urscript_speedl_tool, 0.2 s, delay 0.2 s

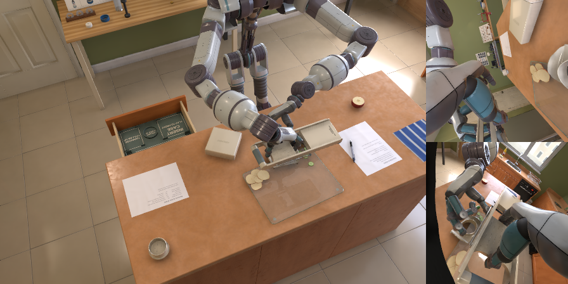R 231 1246 899, -3 100 0, 92 3 38, 101, tips 22 -2 154, 29 119 154, 5 119 155. L 231 1274 982, -3 38 -93, 100 0 -3, 58, tips 22 -5 153, 21 -111 154, 8 -54 93. Base. Camera 1681, -4 79 61, 100 5 0

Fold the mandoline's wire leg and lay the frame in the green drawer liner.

speedl(in_tool([0.000, 0.000, 0.000, 0.00, 0.00, 0.00]), a=5) # right
rq_move(71) # right
set_thumb([0.000, 0.000, 0.000]) # right
set_index([0.000, 0.000, 0.000]) # right
set_middle([0.000, 0.000, 0.000]) # right
speedl(in_tool([0.000, 0.000, 0.000, 0.00, 0.00, 0.00]), a=5) # left
rq_move(130) # left
set_thumb([-0.003, -0.005, 0.002]) # left
set_index([0.000, 0.000, 0.000]) # left
set_middle([0.000, 0.000, 0.000]) # left
set_base([-0.001, -0.001, 0.00])
